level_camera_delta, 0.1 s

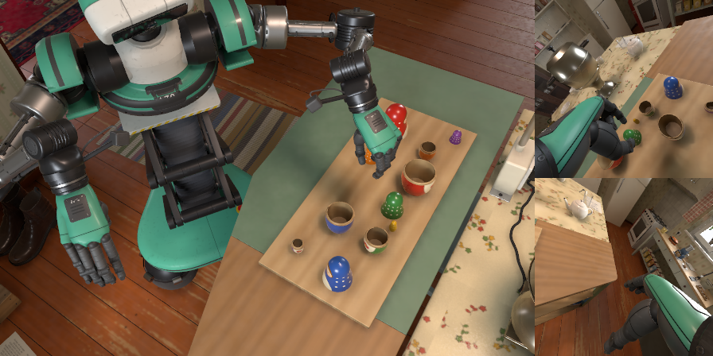R -334 737 411, 0 100 0, 35 0 -93, 96, tips 15 -12 123, 21 106 124, 4 106 125, -13 107 122, -28 104 102. L 158 810 625, 0 100 0, -54 -1 84, 17, tips 15 -24 124, 16 -70 125, 6 -44 74, -10 -40 66, -21 -39 59. Camera 1774, -6 80 60, 100 7 0

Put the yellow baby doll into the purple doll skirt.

R500500500500500500500 L529535474500492500499t500501500i499500500m500500500r500500500l500500500
